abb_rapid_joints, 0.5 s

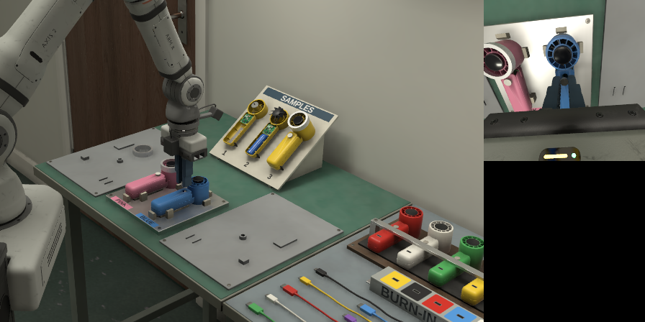R joints 47 40 116 0 24 2, 382 -345 73, 0 0 -100, -75 -66 0, 11. Torso joints 550. Base. Camera -1230 -451 942, 89 -1 -45, 0 -100 2
MoveAbsJ [47.0,39.7,115.8,0.1,24.5,1.6], vmax, fine, tool0;
g_MoveTo 11.4;
Set_torso [549.8];
Set_base [0.0,0.0,0.0];

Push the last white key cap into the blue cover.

MoveAbsJ [47.0,40.7,115.6,-0.1,23.6,1.9], vmax, fine, tool0;
g_MoveTo 0.0;
Set_base [-0.1,0.0,0.0];
